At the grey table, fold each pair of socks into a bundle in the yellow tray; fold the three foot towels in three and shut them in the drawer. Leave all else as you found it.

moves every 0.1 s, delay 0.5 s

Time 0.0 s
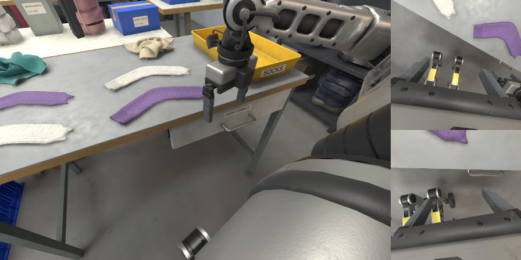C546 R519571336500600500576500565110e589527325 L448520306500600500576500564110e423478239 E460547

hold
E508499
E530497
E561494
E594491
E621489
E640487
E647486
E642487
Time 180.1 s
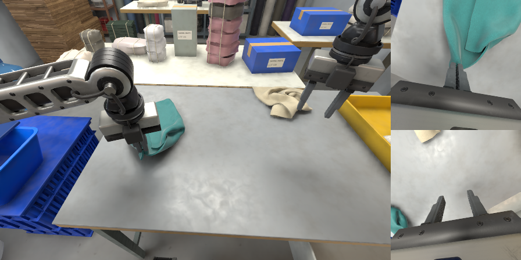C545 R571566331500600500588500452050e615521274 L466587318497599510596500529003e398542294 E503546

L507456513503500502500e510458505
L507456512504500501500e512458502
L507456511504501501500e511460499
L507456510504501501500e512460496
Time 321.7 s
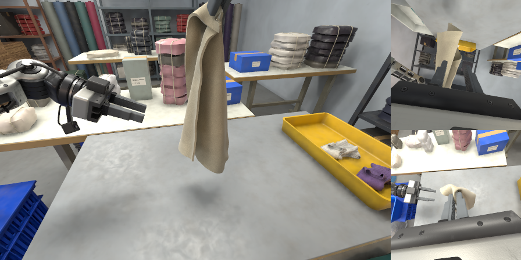C534 R508498336473574562592500540006e584496299 L469549341590541512487500599038e388533270 E489534

hold
L506496503500498499500
L514491506500496498500
L520487509501495497500e506493506
L523484511501494496500e508491508
L525483512501494495500
L524483511501494496500
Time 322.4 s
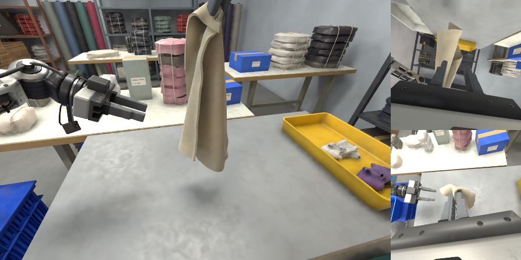C534 R508498336473574562592500540006e584496299 L470549342590541513486500599038e389533270 E489534

L520487509500495497500
L514490507500496497500
L506495504
hold
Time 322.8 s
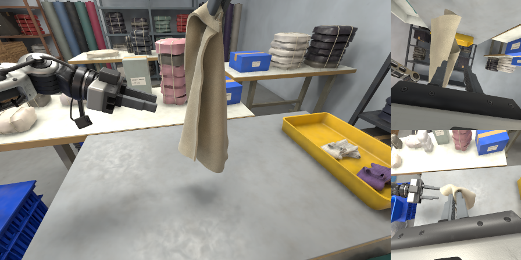C534 R508498336473574562592500540006e584496299 L479542346591536520478500598038e392529274 E489534

L500500500
hold
hold
L501501501500504501500
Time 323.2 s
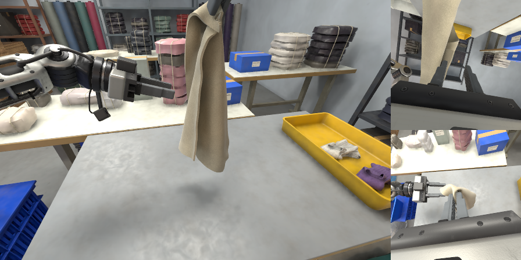C534 R508498336473574562592500540006e584496299 L487537349591532527472501596038e395528276 E489534

L503501501500508501500
L504501502500511501500
L504502503501513501500
L504502504500514501500
L504502504500515502500
L504502503500515502500
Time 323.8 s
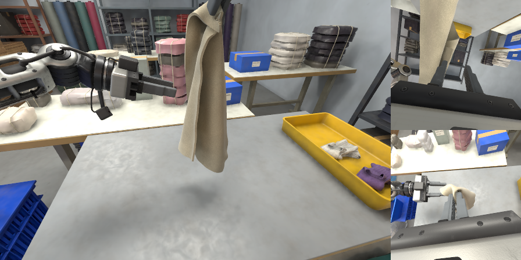C534 R508498336473574562592500540006e584496299 L487537350592532523476500597038e397529278 E489534

L504502502500515501500
L505502502500514501500
L507502501500513502500
L511504499500510501500
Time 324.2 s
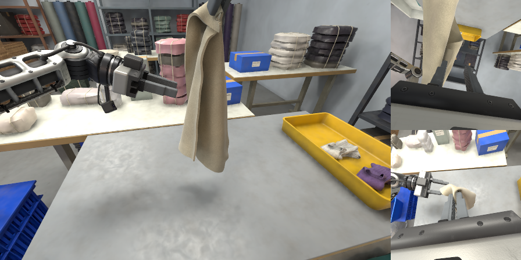C534 R508498336473574562592500540006e584496299 L489538351594534504495500600038e408530285 E489534

L514506497500506501500
L516508496
L518508495
L515506496500500500500
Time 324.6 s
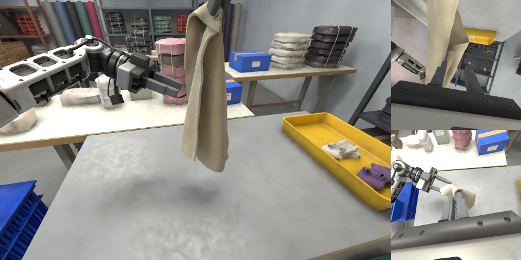C534 R508498336473574562592500540006e584496299 L490539352593535486515500599038e420530291 E489534

L510504497
L505503498
hold
hold
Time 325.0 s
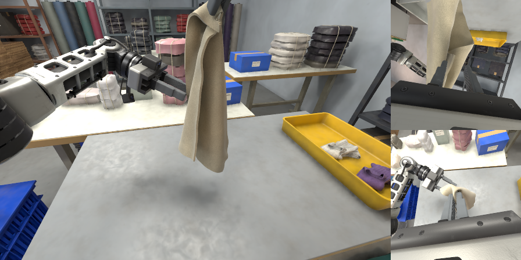C534 R508498336473574562592500540006e584496299 L497542350590536476526500597038e431530294 E489534

hold
hold
hold
hold
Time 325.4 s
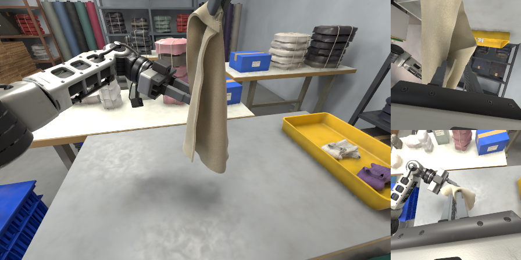C534 R508498336473574562592500540006e584496299 L501543349590536476526500597038e431531294 E489534

hold
hold
hold
hold
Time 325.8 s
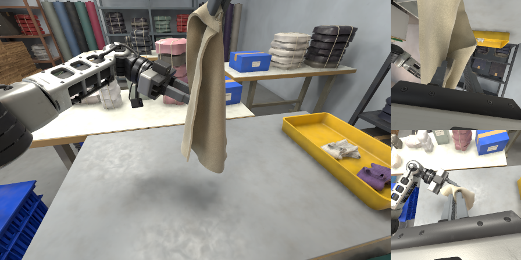C534 R508498336473574562592500540006e584496299 L501543349590536476526500597038e431531294 E489534

hold
hold
hold
hold
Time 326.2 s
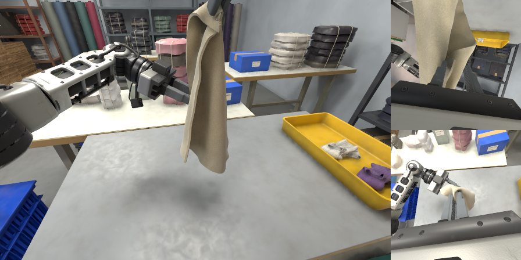C534 R508498336473574562592500540006e584496299 L501543349590536476526500597038e430531294 E489534

hold
hold
hold
hold
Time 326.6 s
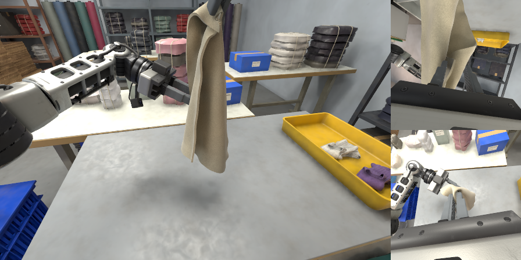C534 R508498336473574562592500540006e584496299 L501543349590536476526500597038e430531294 E489534

hold
hold
hold
hold
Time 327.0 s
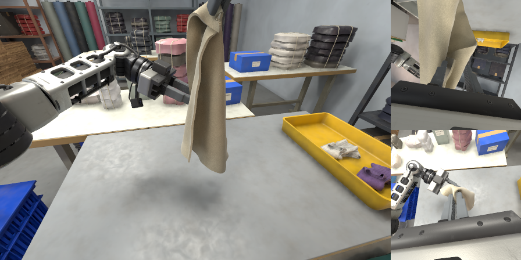C534 R508498336473574562592500540006e584496299 L501543349590536476526500597038e430531294 E489534

hold
hold
hold
hold
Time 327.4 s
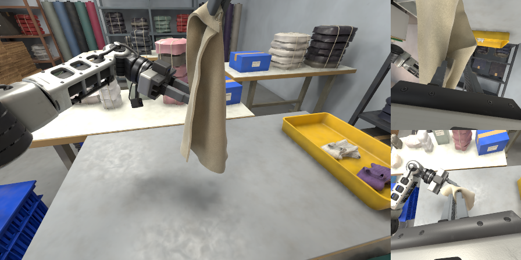C534 R508498336473574562592500540006e584496299 L501543349590536476526500597038e431531294 E489534

hold
hold
L502500500500500500490
L504500499500500500480
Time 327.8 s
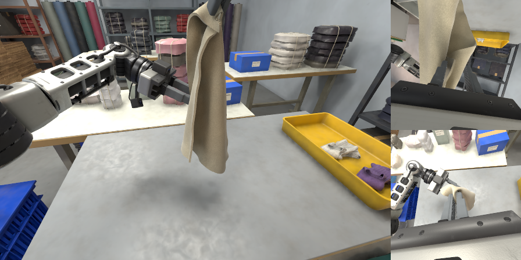C534 R508498336473574562592500540006e584496299 L501543349590536476526500597038e431531294 E489534

L505501499
L505501499
hold
L501500499
L500500500501500500491
L500500500
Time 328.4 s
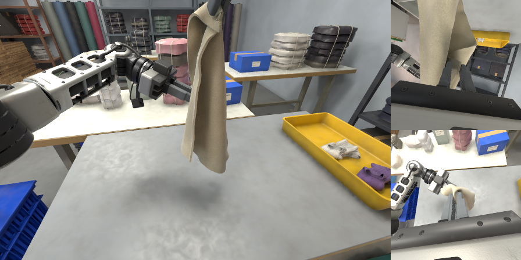C534 R508498336473574562592500540006e584496299 L502543349590536476526500597018e431531294 E489534

L501500500500500500497
hold
L500500500500500500504
L500500500500500500495
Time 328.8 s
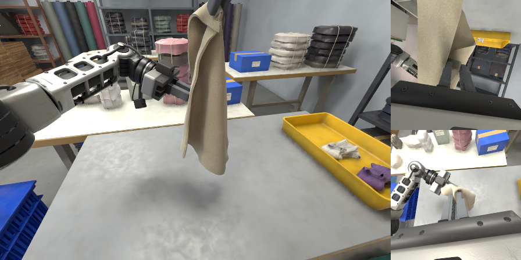C534 R508498336473574562592500540006e584496299 L503543349590536476526500597008e431531294 E489534

hold
hold
hold
hold
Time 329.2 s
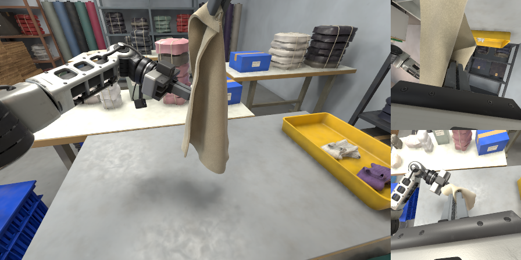C534 R508498336473574562592500540006e584496299 L504543349590537476526500597004e431531294 E489534

hold
hold
hold
hold
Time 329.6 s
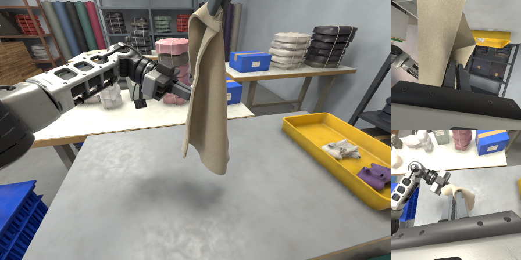C534 R508498336473574562592500540006e584496299 L504544349590537476526500597003e431531294 E489534

hold
hold
hold
hold
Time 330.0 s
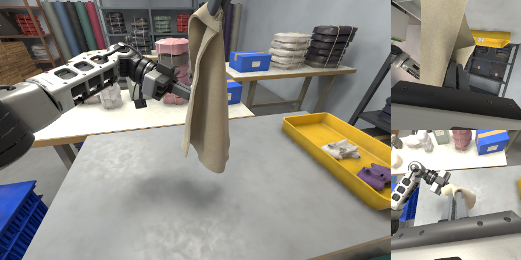C534 R508498336473574562592500540006e584496299 L504544349590537476526500597003e431531294 E489534

hold
hold
hold
hold
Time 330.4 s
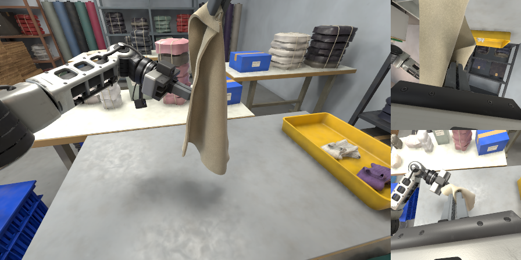C534 R508498336473574562592500540006e584496299 L504543349590537476526500597003e431531294 E489534

hold
hold
hold
hold
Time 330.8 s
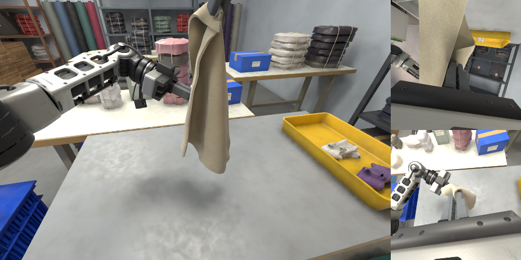C534 R508498336473574562592500540006e584496299 L504543349590537476526500597003e431531294 E489534

hold
hold
hold
hold
